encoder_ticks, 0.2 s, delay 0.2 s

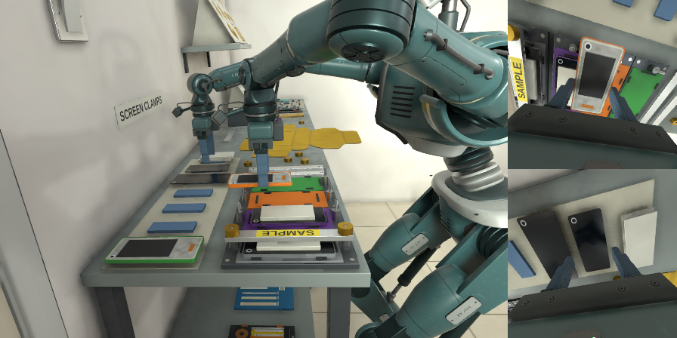R joints 102 13 -118 49 -64 80 31, 615 -146 52, -1 -1 -100, 0 -100 1, 69. L joints 119 35 -117 108 -70 74 -115, 430 138 89, 0 -1 -100, 2 -100 1, 64. Torso joints 299. Base. Camera 382 808 343, 10 -94 -34, -99 -8 -7
3211,2193,701,2602,1321,2958,2396,69,3402,2451,714,3273,1253,2891,737,64,299,0,0,2048

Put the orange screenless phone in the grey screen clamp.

3212,2193,701,2601,1321,2959,2396,69,3393,2445,702,3401,1207,2833,855,56,298,0,0,2048
